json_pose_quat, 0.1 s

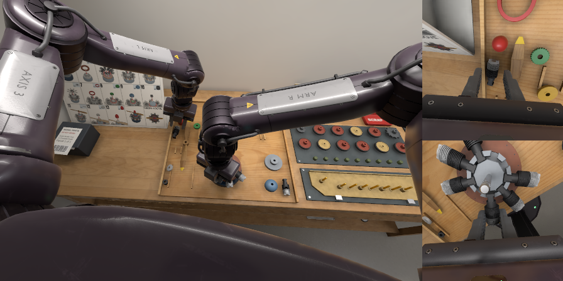R 333 48 98, 0 0 -100, -34 -94 0, 23. L 527 249 60, -3 26 -97, 10 -96 -26, 37. Base. Head 13 58. Camera 124 17 650, 52 12 -85, 23 -97 0
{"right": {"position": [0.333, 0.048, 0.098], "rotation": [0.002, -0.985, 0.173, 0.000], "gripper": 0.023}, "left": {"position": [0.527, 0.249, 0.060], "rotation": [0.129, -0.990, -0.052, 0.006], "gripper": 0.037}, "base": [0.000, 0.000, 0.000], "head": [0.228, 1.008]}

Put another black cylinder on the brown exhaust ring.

{"right": {"position": [0.333, 0.047, 0.096], "gripper": 0.009}}
